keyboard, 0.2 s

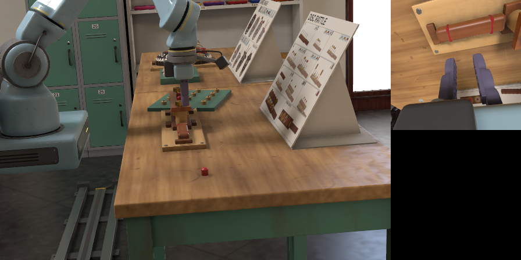R -41 301 1477, 0 100 0, -6 0 100, 22. Base. Camera 405, -1 25 97, 100 6 0

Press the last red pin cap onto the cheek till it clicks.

> d7 f6 s52
